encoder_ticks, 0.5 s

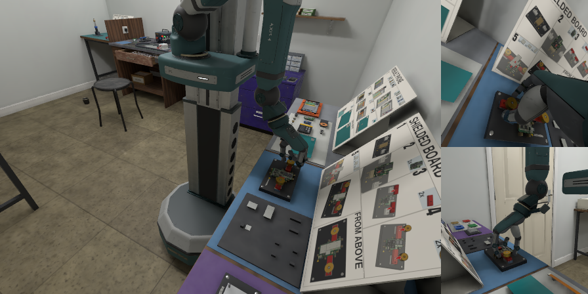R joints -76 50 130 -37 8, 146 437 43, -8 4 -100, 34 94 1, 22, tips 15 21 124, 15 72 125, 7 43 74. Torso joints 768. Base. Camera 742 462 483, -73 -35 -58, -46 89 4
1179,2611,3522,1625,2138,22,15,21,124,15,72,125,7,43,74,768,0,0,2048

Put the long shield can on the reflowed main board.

1179,2606,3525,1627,2138,21,15,22,124,15,72,125,6,43,74,812,0,0,2048
